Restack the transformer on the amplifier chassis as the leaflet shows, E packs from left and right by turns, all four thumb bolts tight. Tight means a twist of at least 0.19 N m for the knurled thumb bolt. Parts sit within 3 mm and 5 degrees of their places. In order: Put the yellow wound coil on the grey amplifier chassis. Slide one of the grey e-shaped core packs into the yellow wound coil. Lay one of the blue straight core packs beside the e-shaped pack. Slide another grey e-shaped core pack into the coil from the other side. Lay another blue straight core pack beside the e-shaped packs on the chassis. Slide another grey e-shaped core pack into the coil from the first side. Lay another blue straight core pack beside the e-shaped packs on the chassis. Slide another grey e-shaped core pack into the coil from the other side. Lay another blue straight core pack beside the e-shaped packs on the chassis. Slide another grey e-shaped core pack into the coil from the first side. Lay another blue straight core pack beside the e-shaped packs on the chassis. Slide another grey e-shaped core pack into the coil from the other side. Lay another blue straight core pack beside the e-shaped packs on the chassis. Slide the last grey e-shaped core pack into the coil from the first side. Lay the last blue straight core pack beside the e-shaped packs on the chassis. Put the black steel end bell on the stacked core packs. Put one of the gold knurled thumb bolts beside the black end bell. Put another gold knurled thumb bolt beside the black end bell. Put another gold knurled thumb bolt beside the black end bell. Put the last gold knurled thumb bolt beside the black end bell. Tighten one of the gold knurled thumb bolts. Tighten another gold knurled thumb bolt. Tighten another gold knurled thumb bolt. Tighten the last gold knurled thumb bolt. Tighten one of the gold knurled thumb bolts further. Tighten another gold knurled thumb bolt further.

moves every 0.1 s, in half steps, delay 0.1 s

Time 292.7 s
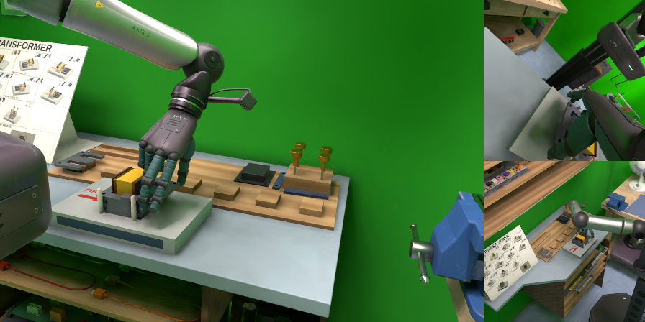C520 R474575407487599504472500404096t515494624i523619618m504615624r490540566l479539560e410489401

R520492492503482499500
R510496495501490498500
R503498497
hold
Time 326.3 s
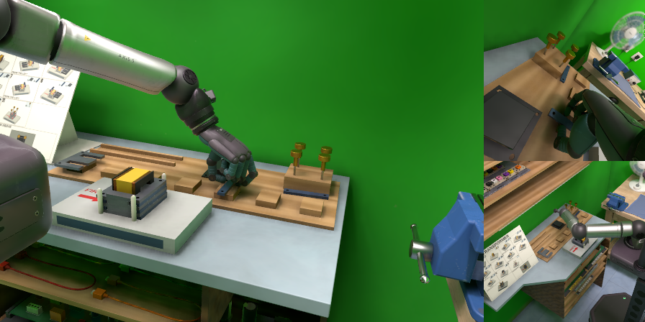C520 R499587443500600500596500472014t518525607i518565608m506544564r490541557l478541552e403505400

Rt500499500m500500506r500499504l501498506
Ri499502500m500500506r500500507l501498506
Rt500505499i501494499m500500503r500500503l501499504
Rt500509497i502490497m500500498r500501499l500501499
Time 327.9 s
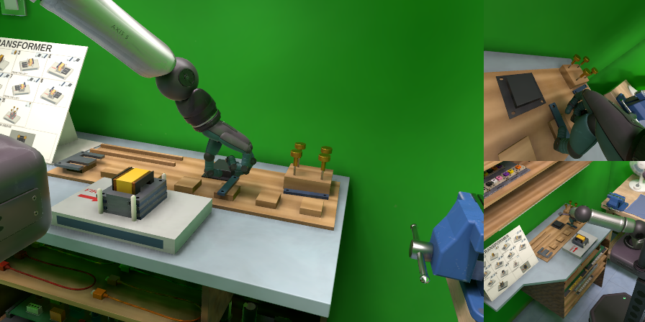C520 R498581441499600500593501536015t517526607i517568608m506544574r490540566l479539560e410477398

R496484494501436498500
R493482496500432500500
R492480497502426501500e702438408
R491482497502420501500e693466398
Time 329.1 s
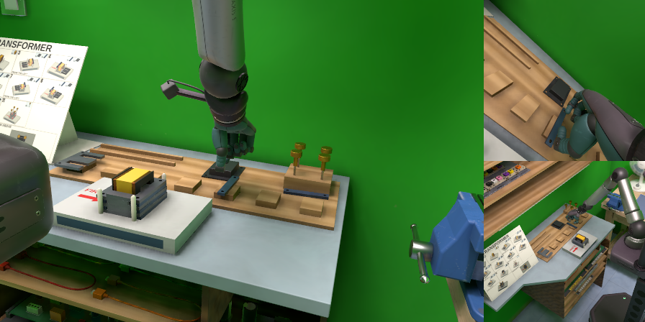C520 R496575439500600500519500598015t517526607i517568608m506544574r490540566l479539560e486450362

hold
hold
hold
R499500497
R497500497
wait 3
Rt500500501i500501502
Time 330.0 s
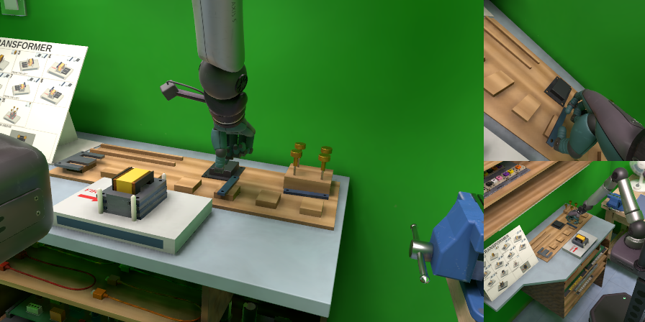C520 R495575439500600500520500598015t517526607i517568608m506544574r490540566l479539560e486451362

Rt501495507i500507509m499501509
Rt501482516i500521516m499507529
Rt501472517i502531514m499534547
Rt500470509i504527506m501554540
Rt498478501i505512501m501550521
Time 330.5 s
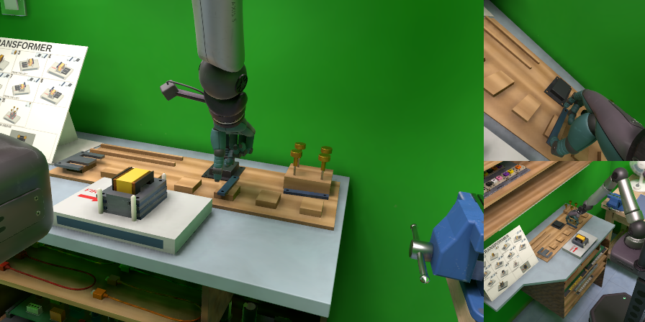C520 R495575439500600500519500598060t518504625i518596625m505560614r490540566l479539560e486451362

Rt497489498i504504499m501527504
Ri503503500m500515500
hold
Rm500506500
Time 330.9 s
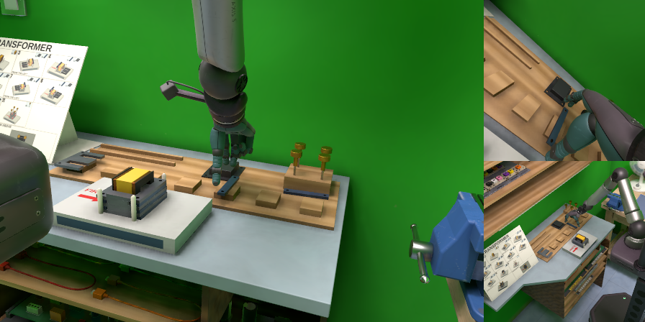C520 R495575439500600500519500598096t516488623i523605624m506603626r490540566l479539560e486451362

hold
hold
Rt499508501i498507497m498507499
Ri499513494
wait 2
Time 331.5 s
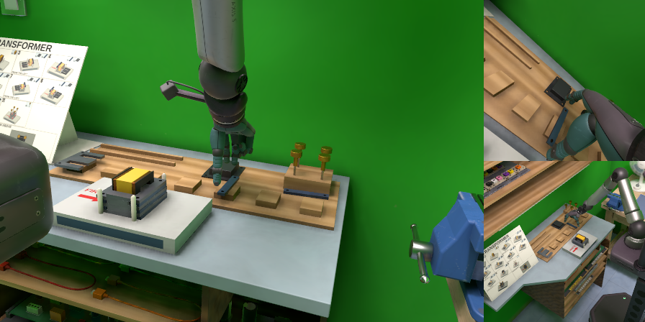C520 R495575439500600500519500598096t515494624i522612621m505611625r490540566l479539560e486451362

hold
hold
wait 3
R500516500500502500500
R500534500500504500500
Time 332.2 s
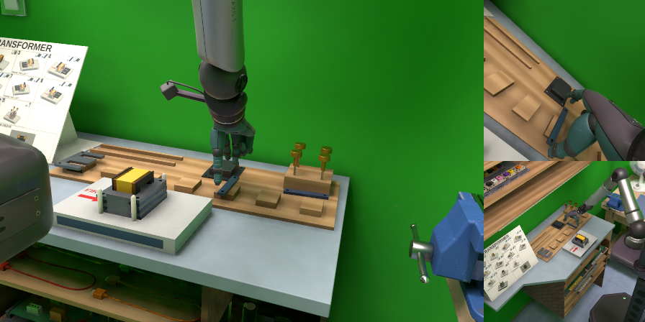C520 R495576439500600500520500598096t514496624i522619618m504613625r490540566l479539560e486451362

R500544500500506500500
R502540501
R503524499501504498500
hold
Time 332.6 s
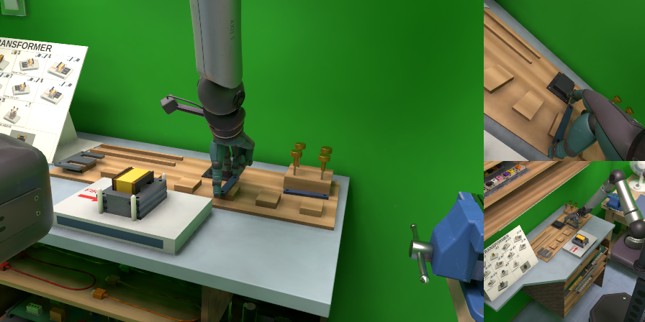C520 R495583439500600500522500597096t514496624i522619618m504613625r490540566l479539560e487455366

R499502497
hold
hold
Rt500512500m500489502
hold
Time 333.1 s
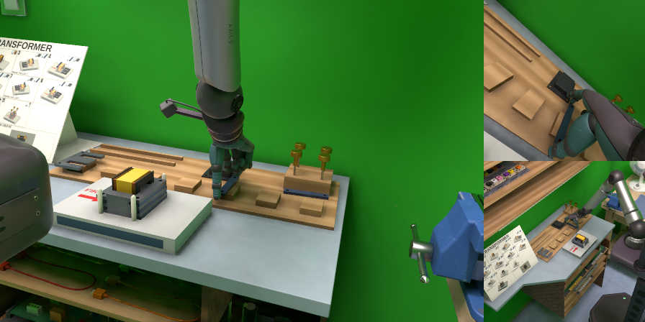C520 R495584439500600500523500597096t514496624i522619618m504613625r490540566l479539560e487456367

Rm500490501
Rt500510500m500488501
Rt500510501m500486502
Rt499510502
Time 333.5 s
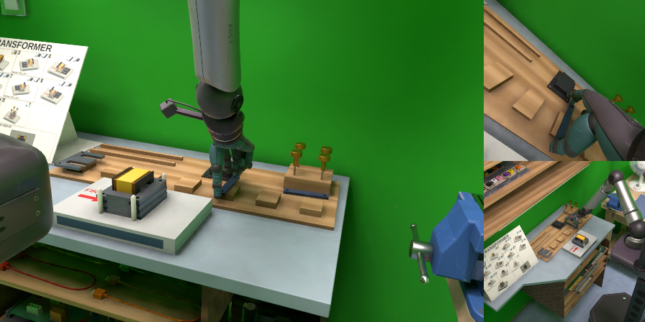C520 R495584439501600500523500597096t515503624i522619618m504609625r490540566l479539560e487456367

Rt498512502
Rt497512502
hold
hold
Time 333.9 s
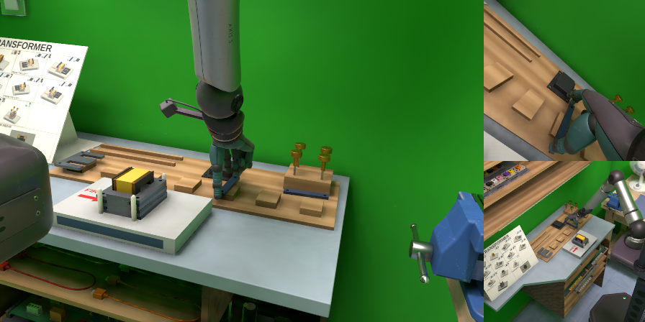C520 R495584439500600500523500597096t515502626i522619618m503607626r490540566l479539560e486456367

hold
R499478497
R493454496
R477420488
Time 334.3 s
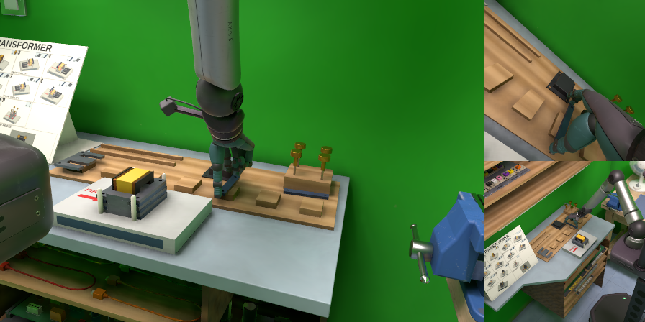C520 R495582439500600500523500597096t513502626i522619618m503607626r490540566l479539560e486455367

R455400478499498497500
R418406462498498493500
R382428448497498491500
R359462436495498490500
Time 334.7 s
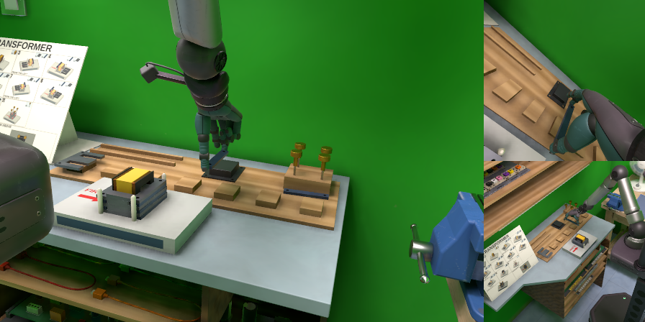C520 R486566435503600500522500597096t513502626i522619618m503607626r490540566l479539560e476441362

R350482433496498488500
R348496430496498488500
R352500431496498488500
R367514436495498490500e372490510
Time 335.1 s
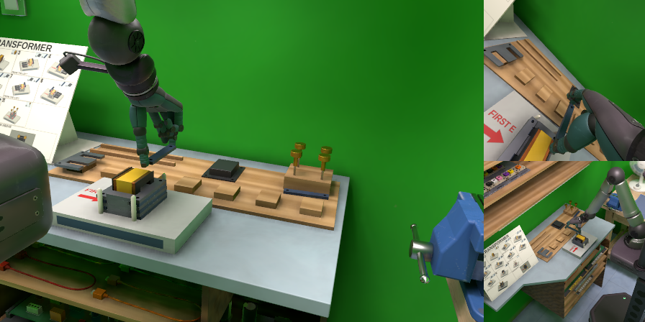C520 R459563423510599497521500598096t513502626i522619618m503607626r490540566l479539560e448430364

R388528445497498491500
R426542463
R463544479
R488532492
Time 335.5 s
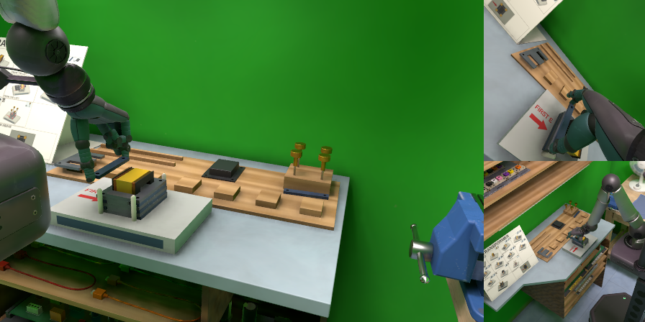C520 R441568415515599496521501598096t513502626i522619618m503607626r490540566l479539560e429430367

hold
hold
hold
hold
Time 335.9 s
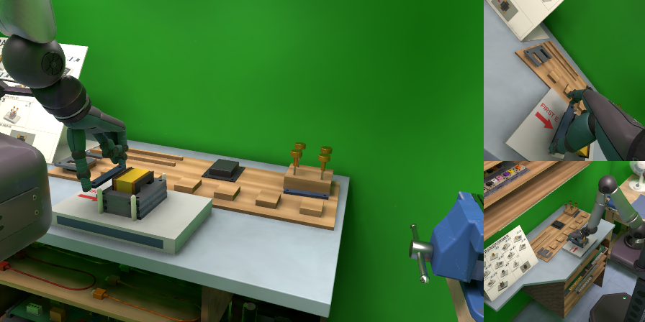C520 R440571414515599496521501598096t513502626i522619618m503607626r490540566l479539560e428433371

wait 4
R503498497
hold
hold
hold
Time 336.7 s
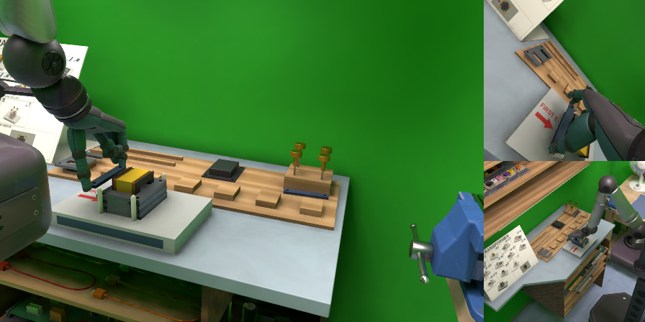C520 R440571414515599496521501598096t513502626i522619618m503607626r490540566l479539560e429433371

R509504497
R515510494498502499500
R517514493
R515512492
R511506493
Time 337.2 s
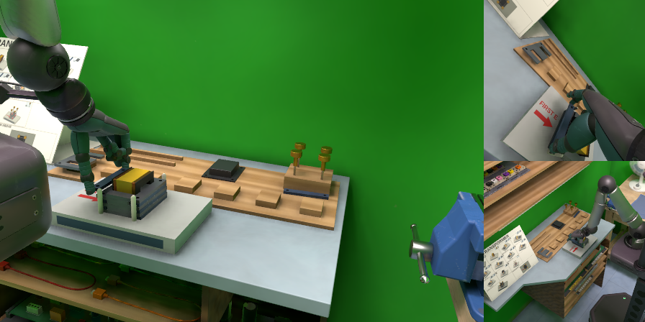C520 R442573414515599495521502598096t513502626i522619618m503607626r490540566l479539560e430434373

R508504494
hold
hold
hold
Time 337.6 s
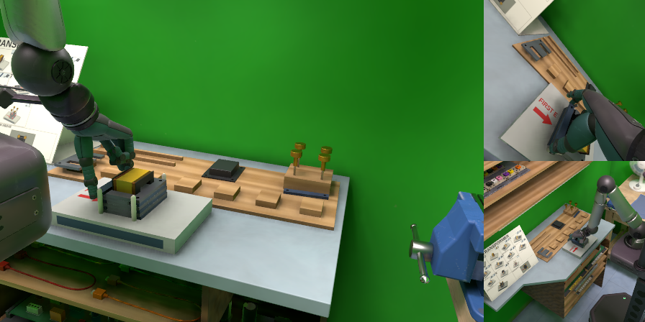C520 R444574413515599495521502598096t513501626i522619618m503607626r490540566l479539560e431435374

Rt503494499i500502499m500508499
Rt504490498m500511497
Rt505486497m500513496
R503500499t502491498m500507498
Rt499496499m500499500
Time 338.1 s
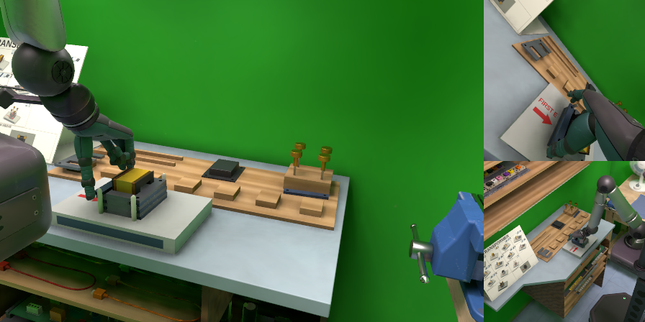C520 R444574413515599495521502598096t517493624i523621617m503617623r490540566l479539560e431435374

Rm500496502
Rt498499500m501496501
hold
Rt499499500
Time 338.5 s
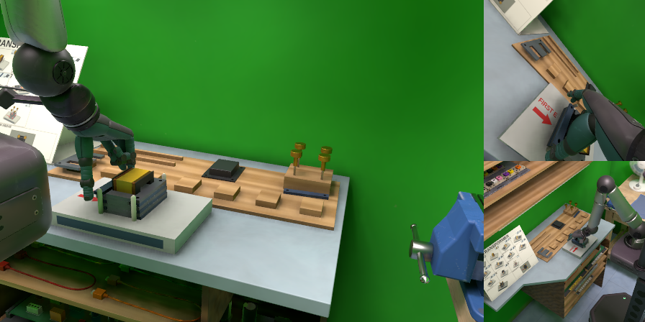C520 R444574413515599495521502598096t516488623i523621617m504616624r490540566l479539560e431435374

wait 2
R487498500503496505500
R478500503504492508500
R480500504
Rt500499500
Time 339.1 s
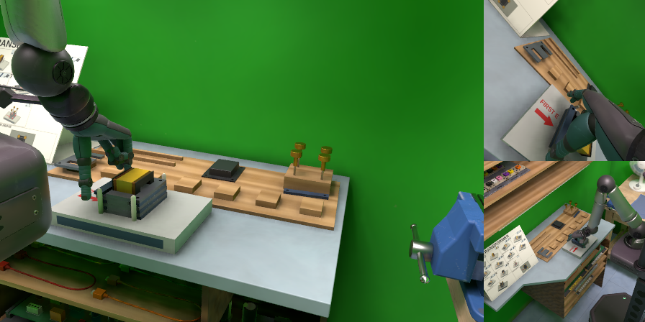C520 R442574414513599496519501598096t515487623i523621617m504615624r490540566l479539560e433435374

hold
hold
hold
Rt500511501m500491501
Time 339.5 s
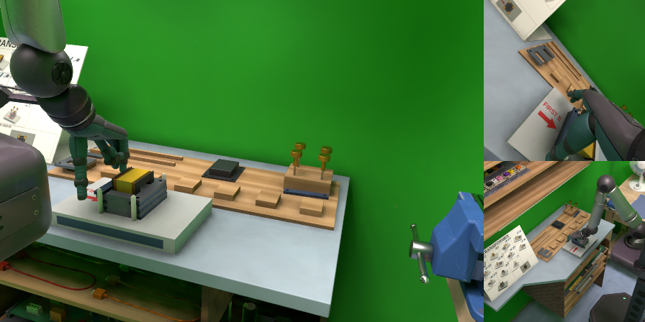C520 R441574414512599497518501598096t515487623i523621617m504615624r490540566l479539560e433436374

Rt499517502m500486503
Rt499518501m500487502
Rt500516500m500490500
Rm500494499
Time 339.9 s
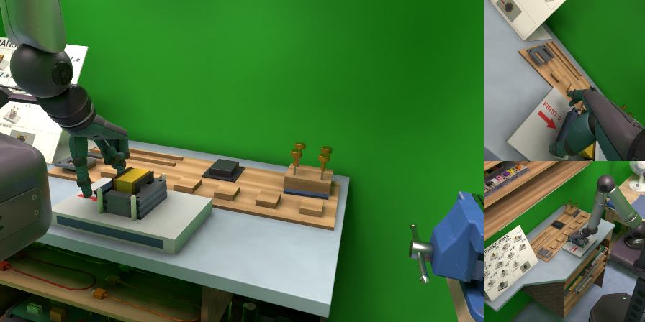C520 R441574414512599497518501598092t514504624i523621617m504602626r490540566l479539560e433436374

Rm500495499
hold
hold
hold
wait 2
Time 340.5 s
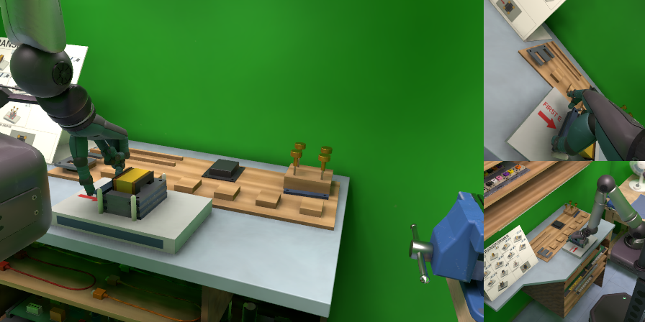C520 R441574414512599497518501598081t515512624i523621617m504596625r490540566l479539560e433436374

R506498496500498500500
R509498492
R513498492
R513498492
R513500494
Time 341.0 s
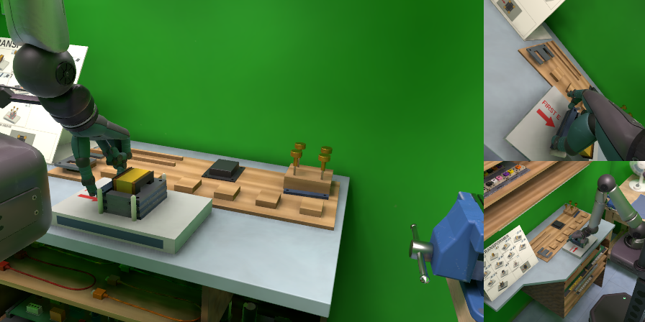C520 R442574413512599497517501599081t515512624i523621617m504596625r490540566l479539560e435435374

R510500495
Rt499499500
Rt497499500
Rt496501500
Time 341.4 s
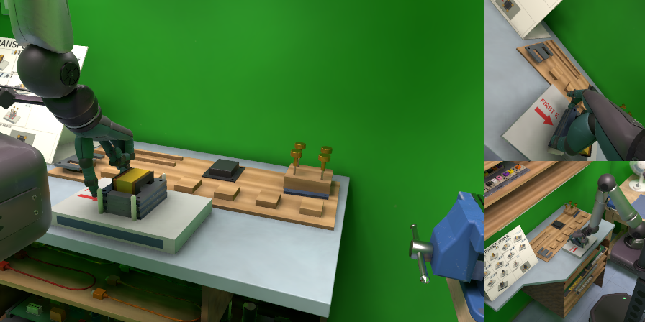C520 R443574413512599497517501599081t516512624i523621617m505596625r490540566l479539560e436435374

Rt496503501m499501501
Rt496505501
R501496498502498501500t500485500i501477508m502499500
R491486503t501472497i501485507m503511499
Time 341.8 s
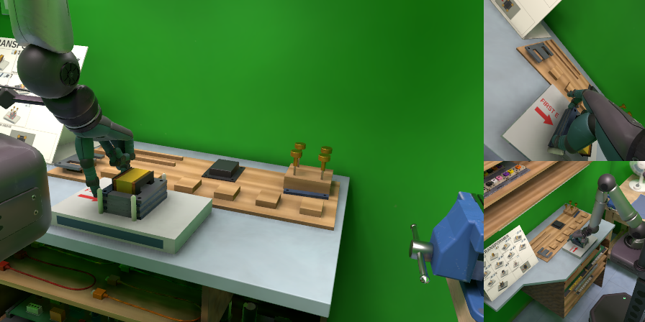C520 R443574413512599497517501599079t514514625i523620617m504596626r490540566l479539560e436435374

R476478515500500500500t501468495
R458480543500504500500t501479495m501509500
R442488573500506500500t500496499m500502500
R431496599500506500500t500504501
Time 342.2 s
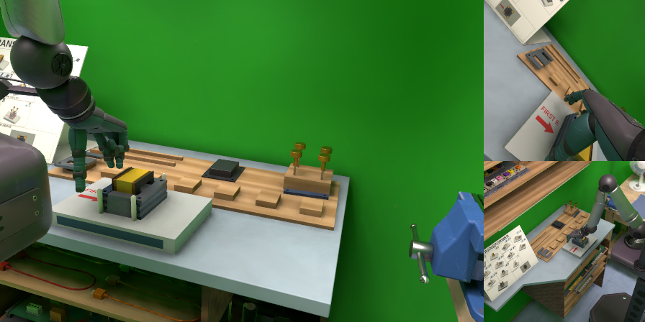C520 R439572418512599497518501598096t516482621i523606624m507607625r490540566l479539560e432434372

R423498611500508500500t499506502
R423498609500508500500
R426498600500508500500t500502501
R433498593502506501500
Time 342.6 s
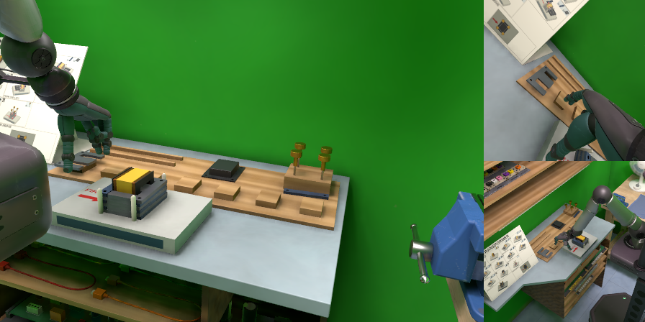C520 R426572437512599495523502597096t515487623i523606624m507606625r490540566l479539560e411439374

R434496590502506501500e305616470
R437494588504504501500e326634467
R440500583503506499500e367636474
R446510579e414626492
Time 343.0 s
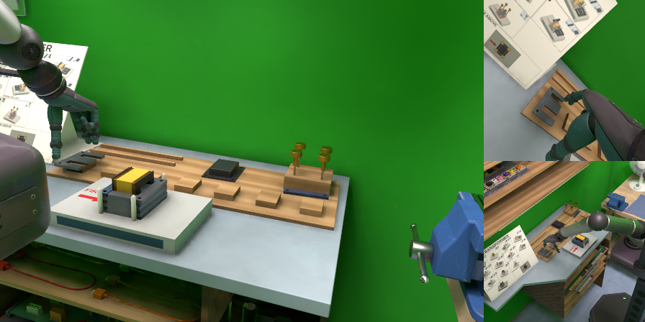C520 R414572454511599495526502597096t515488623i523606624m507606625r490540566l479539560e378457370

R459524558500504500500
R478534533
R492528510502502501500
R500514500
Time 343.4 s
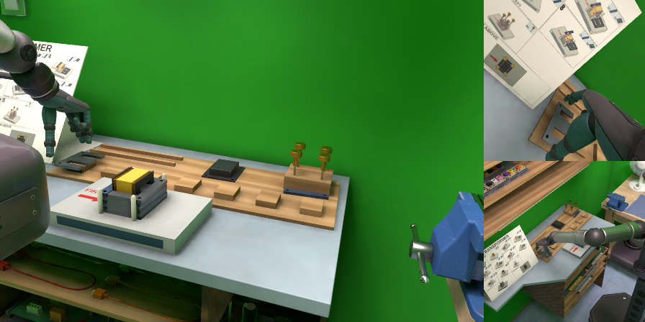C520 R407577464511599495528502596096t515488623i523606624m507606625r490540566l479539560e367475370

hold
hold
hold
Rt501502500i498503499m497505499
Rt500508501i499509496m497507499
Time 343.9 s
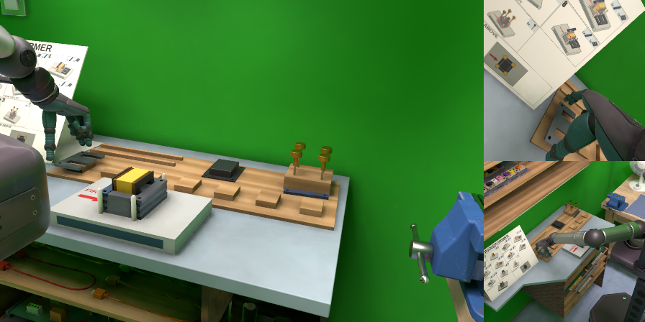C520 R407578464511599496529501596096t515488623i523606624m507606625r490540566l479539560e367477371

hold
hold
hold
hold
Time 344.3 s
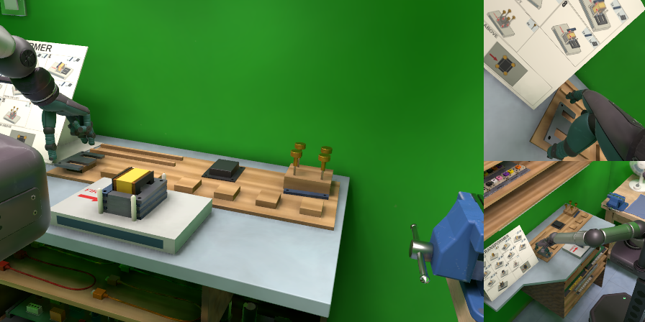C520 R407578464511599496529501596096t515496624i522614620m504613624r490540566l479539560e367477371

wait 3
R503514499i499499500
R503528499
R504536499i500499501
R504530499i500498501
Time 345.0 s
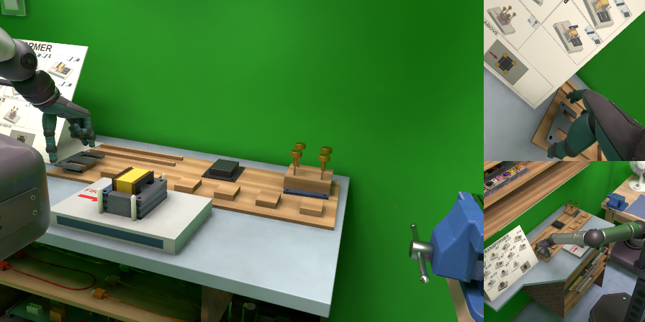C520 R407580464511599495529501596096t515496624i522614620m504613624r490540566l479539560e367478371

R503520499i500499501
Ri500501499
Ri500502499
hold
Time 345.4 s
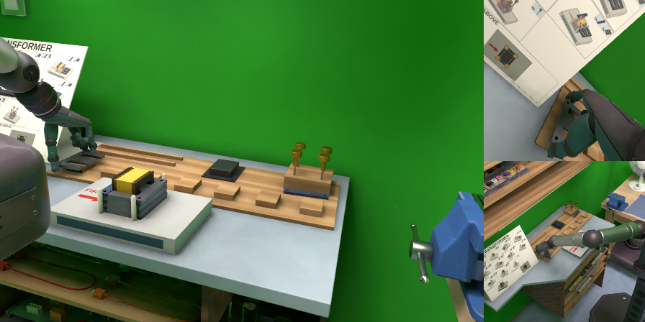C520 R407584464511599495529501596096t515496624i522614621m504613624r490540566l479539560e368480373

Ri500503498
Ri500505497
Rt500514500i499497501m500491501
Ri500499501m500486503
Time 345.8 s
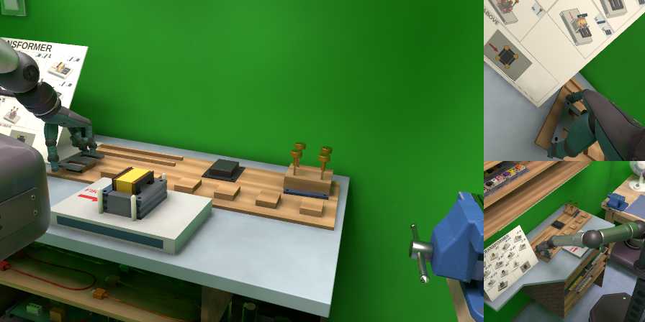C520 R407584464511599496529501596096t515496624i522612622m504613624r490540566l479539560e368480373

Rt500515500i500498501m500487502
Rt499519500i501499501m500487502
Rt498522500i502495502
Rt496520500i502494502
